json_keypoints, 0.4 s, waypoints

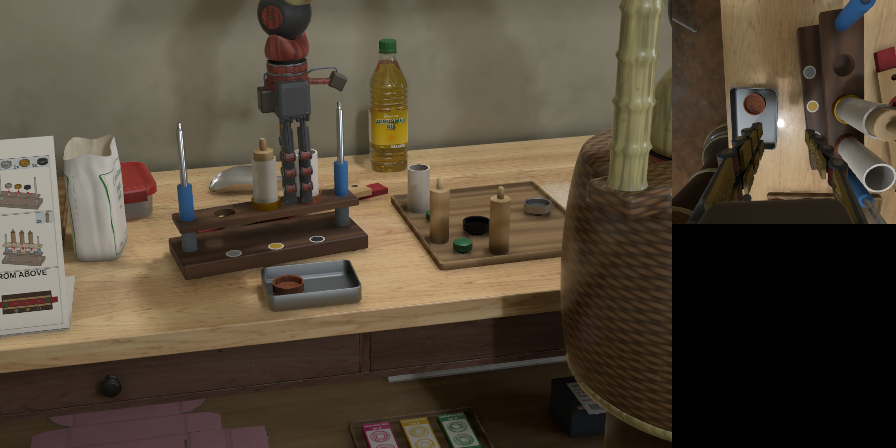R 529 382 165, -1 0 -100, 98 -21 -1, 59. Camera -885 1020 742, 82 -42 -39, -46 -89 -3
{"arm": {"points": [529.9, 382.0, 284.5, 490.3, 390.4, 164.9, 567.4, 373.5, 164.2]}}

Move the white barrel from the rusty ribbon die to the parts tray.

{"arm": {"points": [597.6, 335.7, 348.0, 557.4, 340.7, 228.4, 635.5, 329.5, 227.7]}}
